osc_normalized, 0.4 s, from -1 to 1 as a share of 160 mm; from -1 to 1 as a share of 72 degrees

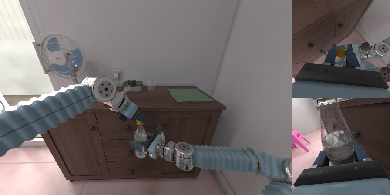R 440 31 702, 54 82 -18, 83 -55 0, 65. L 432 14 838, 44 -49 -76, -74 -67 0, 30. Camera 65 -3 1100, 91 -2 -41, -2 -100 0

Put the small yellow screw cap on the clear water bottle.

[0.000, 0.000, 0.000, 0.000, 0.000, 0.000, -0.16, 0.000, 0.004, -0.004, 0.000, 0.000, 0.000, 0.01]
